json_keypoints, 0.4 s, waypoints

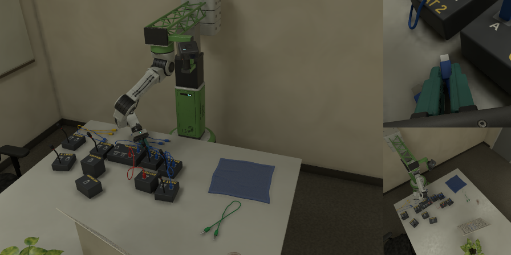R 558 -50 18, 46 64 -62, 82 -58 0, 14. Base. Camera 2242 921 1314, -80 -31 -51, -35 94 -3
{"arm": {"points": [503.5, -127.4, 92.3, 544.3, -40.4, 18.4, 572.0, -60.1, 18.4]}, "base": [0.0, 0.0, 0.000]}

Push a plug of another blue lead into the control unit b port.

{"arm": {"points": [506.4, -122.9, 94.2, 541.1, -31.7, 20.2, 581.0, -60.0, 20.2]}}
